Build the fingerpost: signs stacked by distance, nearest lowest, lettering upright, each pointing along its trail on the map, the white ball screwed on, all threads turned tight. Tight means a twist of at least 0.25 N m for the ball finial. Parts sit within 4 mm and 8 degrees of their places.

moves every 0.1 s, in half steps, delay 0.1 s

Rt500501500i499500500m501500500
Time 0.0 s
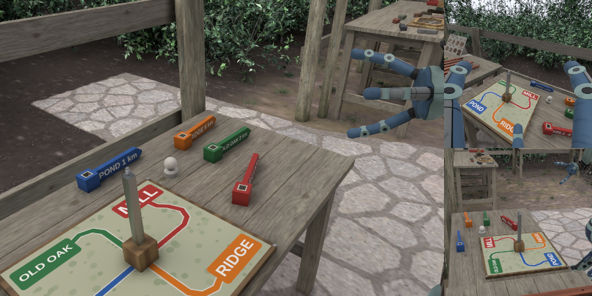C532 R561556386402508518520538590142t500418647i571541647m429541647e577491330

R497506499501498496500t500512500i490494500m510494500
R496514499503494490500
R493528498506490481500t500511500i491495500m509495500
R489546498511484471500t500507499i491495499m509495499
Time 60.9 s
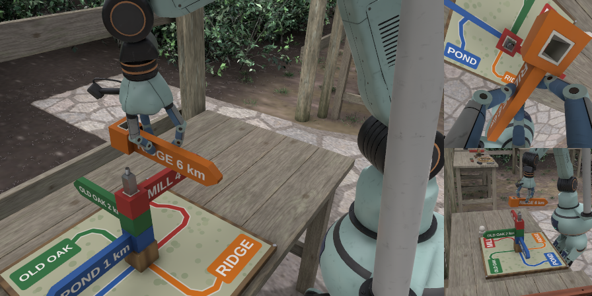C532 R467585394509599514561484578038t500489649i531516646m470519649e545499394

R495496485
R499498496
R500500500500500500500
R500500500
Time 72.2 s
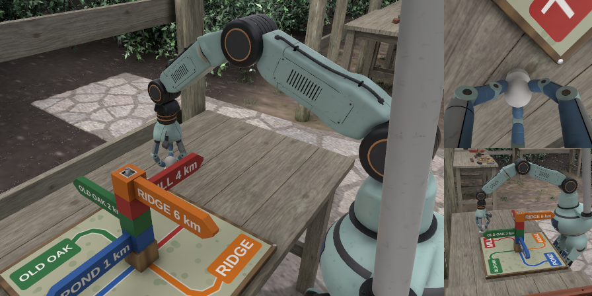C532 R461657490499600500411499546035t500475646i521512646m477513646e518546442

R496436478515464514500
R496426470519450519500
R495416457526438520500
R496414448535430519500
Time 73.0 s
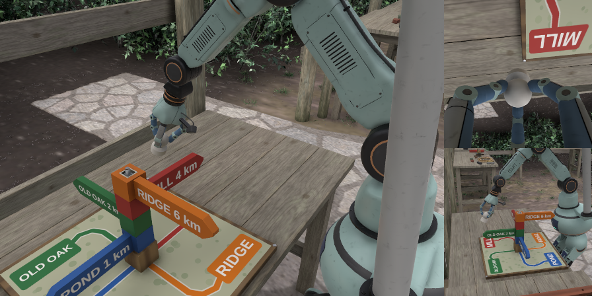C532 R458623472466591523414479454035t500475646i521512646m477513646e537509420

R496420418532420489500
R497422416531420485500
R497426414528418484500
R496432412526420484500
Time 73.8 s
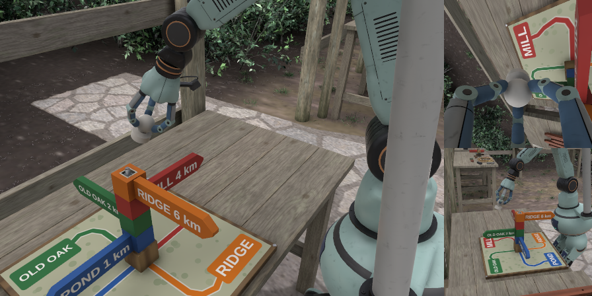C532 R456591433459590515517524404035t500475646i522513646m478513646e557495401

R496456400520420478500
R494464400515420471500
R491474403511424464500
R488482409507430461500
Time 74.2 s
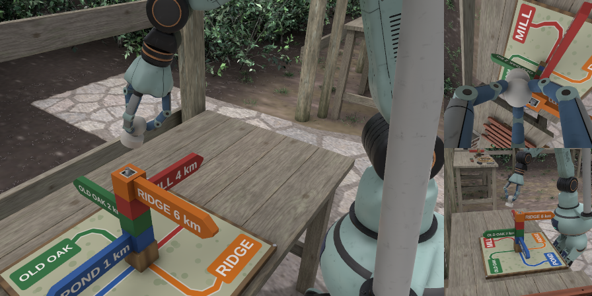C532 R456582411469595506572527437035t500475646i522513646m478513646e555495398

R488492419503442461500
R489500434498454465500
R490504455497470474500
R493506475498482484500
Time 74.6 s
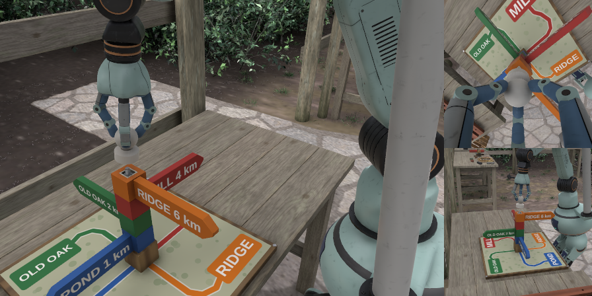C532 R454581394495600500596505472035t500475646i522513646m478513646e541501395

R498504488499492492500
hold
hold
hold
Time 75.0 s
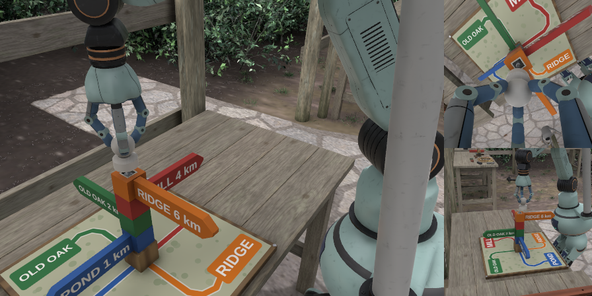C532 R454581392501600500597499477035t500475646i522513646m478513646e539502395

R499502504
R497506510
R495510515498502501500
R494514519
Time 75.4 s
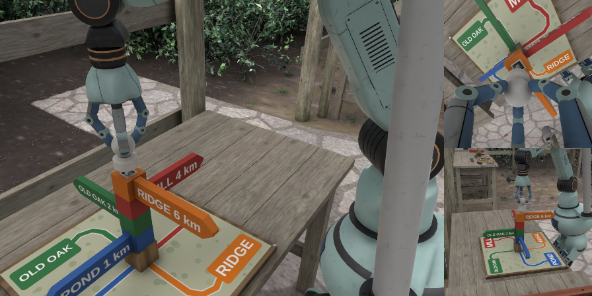C532 R453582394501600499597499477035t500475646i522513646m478513646e538502396

R496516518
R497516516500502500500
R499514509
R501510504
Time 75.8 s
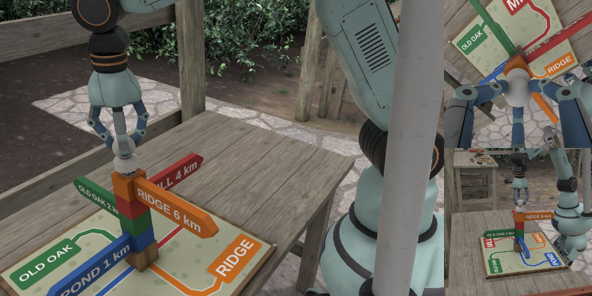C532 R453586397501600499597499476035t500475646i522513646m478513646e537503397

R500506500
R500504500
hold
hold
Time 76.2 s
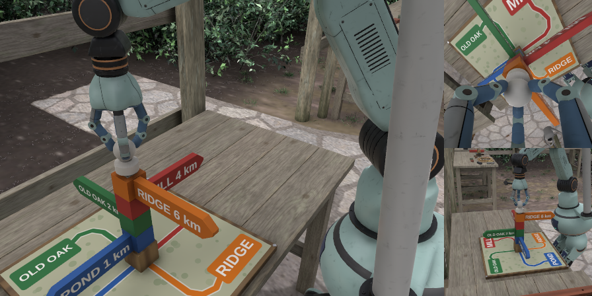C532 R453587397501600499597499476035t500475646i522513646m478513646e537503397

hold
R500502500i473487485m527485484
R500506500
R500506500
R500504500500508500500
R500502500500550500500
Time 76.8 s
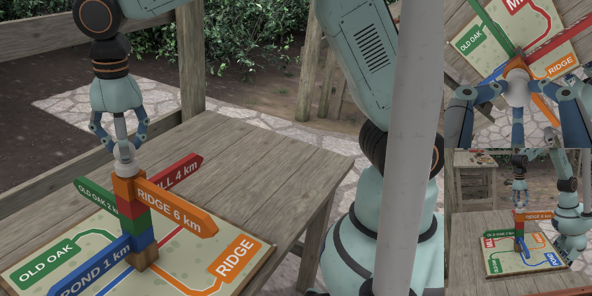C532 R453588397501600499597499475035t500475646i521513646m477513646e537504397

R500502500499594498500
R500502500499610498500
R500502500499614498500
R500502500501616497500
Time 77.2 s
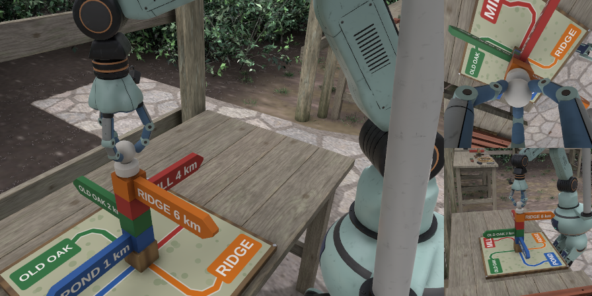C532 R453588397500600499559499419034t500475646i521513646m478513646e537503397

R500502500501618497500
R500502500499616498500
R500502500499616498500
R500502500499616498500
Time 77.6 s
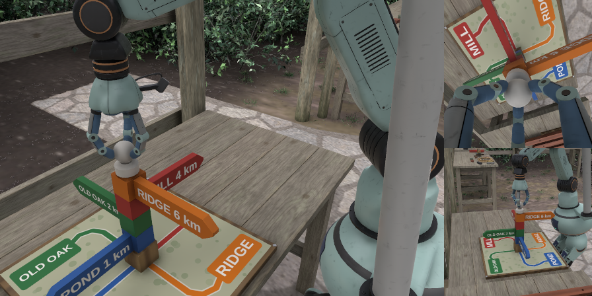C532 R453588397500600499474499403034t500475646i522513646m478513646e537503397

R500502500499618498500
R501502502499618498500
R499502503499616498500
R499502503499616498500
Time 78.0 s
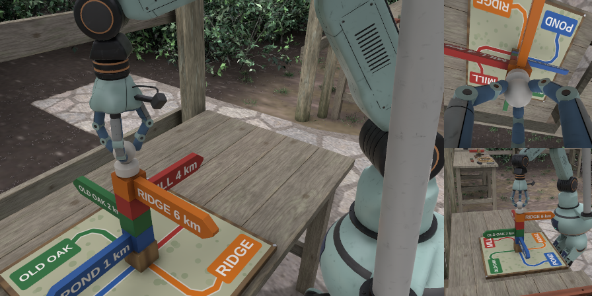C532 R453588397500600499409499460035t500475646i522513646m478514646e537503397

R499502503499618498500
R501502502499618496500
R501502502499616496500
R499502503501618497500
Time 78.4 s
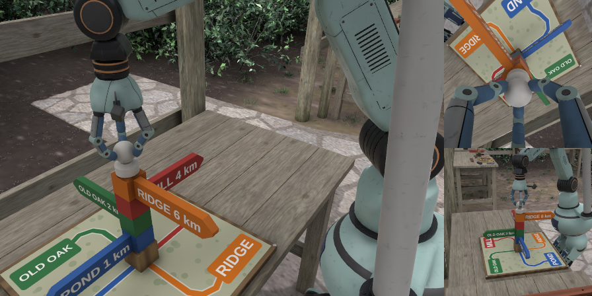C532 R453588397500600499411501546034t500475646i522512646m478514646e537504397

R501500502501618497500
R501502502499616498500
R501502502499618498500i472489485
R501500502499620498500
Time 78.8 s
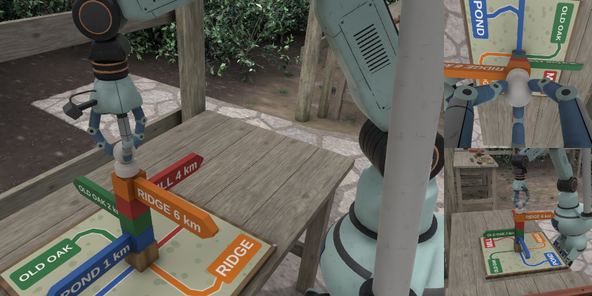C532 R453588397500600499479501598034t500475646i522512646m478513646e537504397

R501502502499618498500
R501502502499618498500
R501500502499616498500
R501500502499616498500
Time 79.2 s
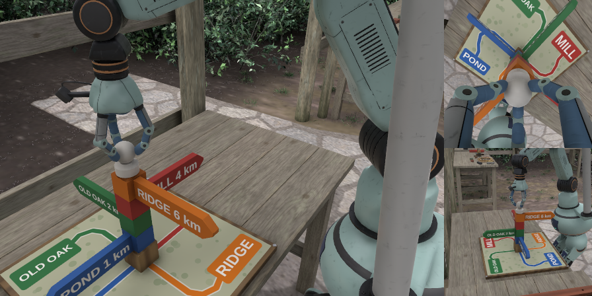C532 R453588397500600499564501577034t500475646i522512646m478513646e537504397

R501502502499608498500
R501500502499568498500
R501500502499524498500
hold
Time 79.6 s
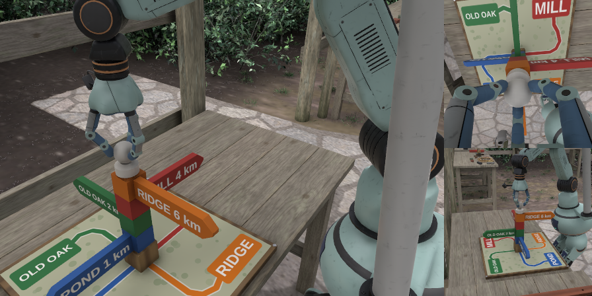C532 R453588397500600499597500525034t500475646i521513646m477513646e536504397

hold
Rt500515493i479491490m521488489
Rt500505498i493497497m508496497
Rt500499500i501500500m499501500
Rt500497500i503502500m498502500
R500502500t500496500i504503500m496503500
Rt500494500i506504500m496503500
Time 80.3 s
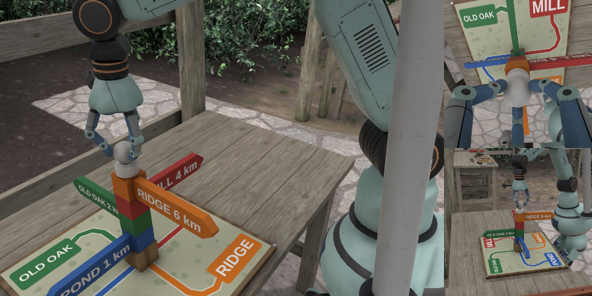C532 R453588397501600499597500524040t500472646i523514646m475514646e536504397

Ri505502500
hold
R500500500500492500500
R499500498501450502500
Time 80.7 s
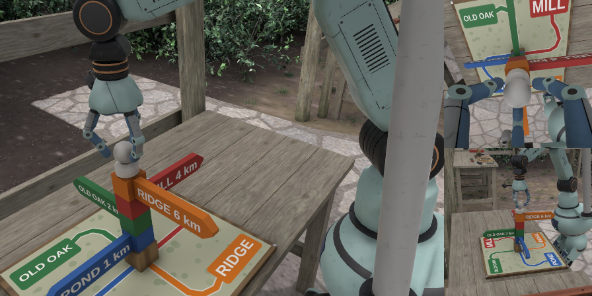C532 R453589397501600499597500525050t500467646i528516646m471516646e536504397

R499500498501406502500
R499500498501388502500
R500500500499382503500
R500500500499384503500
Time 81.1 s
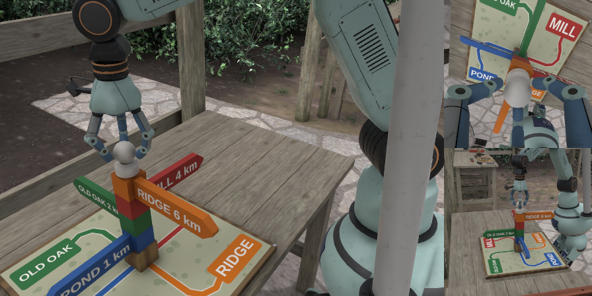C532 R452589397500600499558501581050t500467646i529516646m471517647e536504397

R500500500501384502500
R500500500501384502500
R500500500501384502500
R500500500501384502500
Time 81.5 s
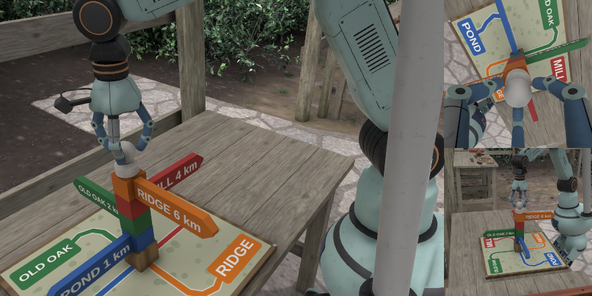C532 R452589397500600499474501597050t500467646i529516646m471517647e536504397

R500500500500382500500
R500500500500384500500
R500500500499386503500
R500500500499382503500
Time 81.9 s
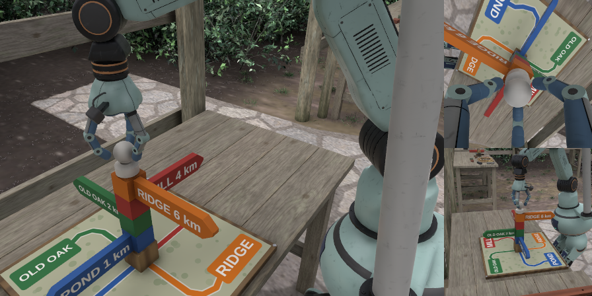C532 R452589397500600499409501541050t500467646i529516646m471517647e536504397

R500500500501382502500
R500500500501384502500
R500500500501384502500
R500500500501384502500
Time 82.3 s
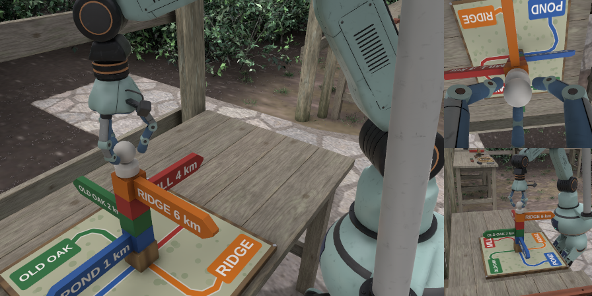C532 R452589397500600499411499454050t500467646i529516646m471517647e536504397

R500500500501382502500
R500500500501382502500
R500500500501384502500
R500500500501382502500
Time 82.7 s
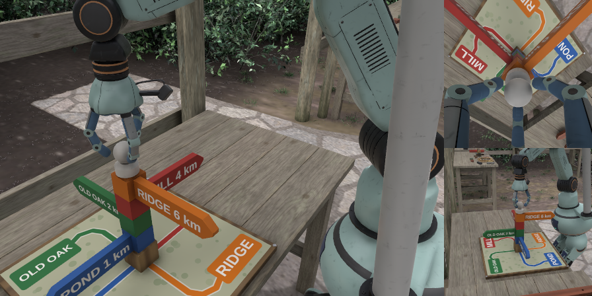C532 R452589397500600499479499402050t500467646i529516646m471517647e536504397

R500500500501382502500
R500500500501382502500
R500500500501384502500
R500500500501382502500
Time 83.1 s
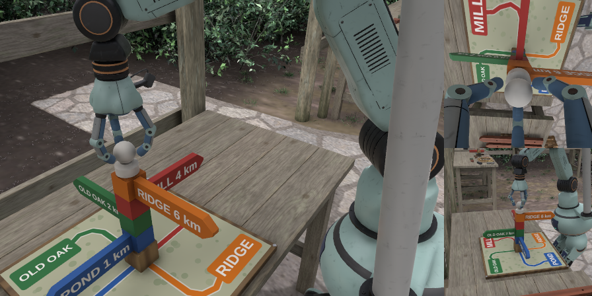C532 R452589397500600499563499422050t500467646i529516646m471517647e536504397

R500500500500390500500
R500500500500434500500
hold
hold
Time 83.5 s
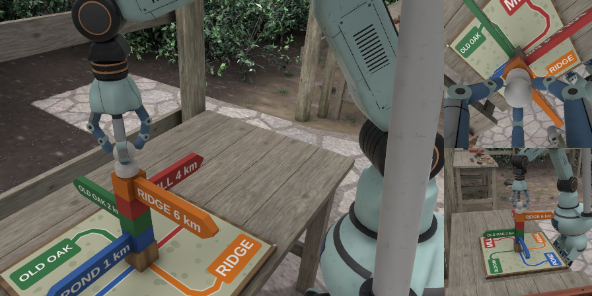C532 R452589397501600499597499476050t500467646i529516646m471517647e536504397

hold
Rt500504500i497498500m504498500
hold
R500500500500502500500m504498500
Rt500504501i497498501m504498500
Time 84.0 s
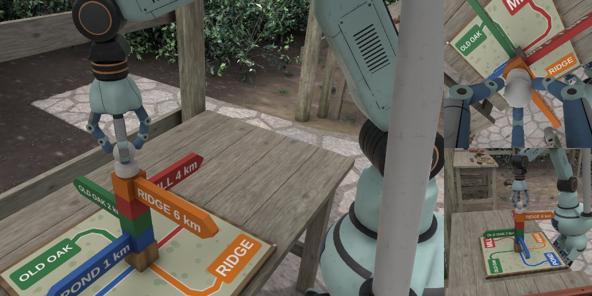C532 R452589397500600499597499475044t500470646i526515646m474515647e536504397

R500500500500502500500t500504500i497499500m504498500
Rt500504500i496498500m504498500
R500500500500502500500t500505500i496498500m499500500
R500500500500510500500t500504499i495497499m505497498
